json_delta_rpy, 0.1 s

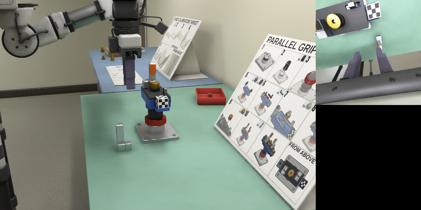R 456 -392 165, 0 0 -100, -20 -98 0, 34. Base. Camera 178 -1156 367, 40 86 -31, 90 -43 -2

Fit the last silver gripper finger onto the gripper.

{"arm": {"position": {"x": -8.5, "y": -5.9, "z": -13.1}}}
